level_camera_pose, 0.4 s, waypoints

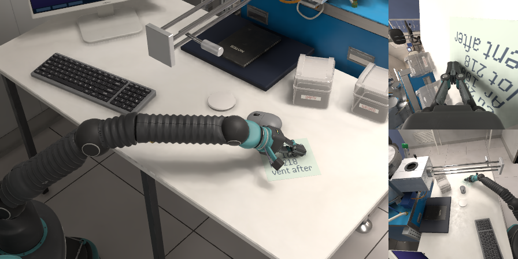R 248 1203 1204, 81 55 20, -53 84 -13, 0. Camera 1218, -3 68 74, 100 4 0
R562801551581555520447584487000

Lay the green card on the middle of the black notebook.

R552802542577558528446582480000
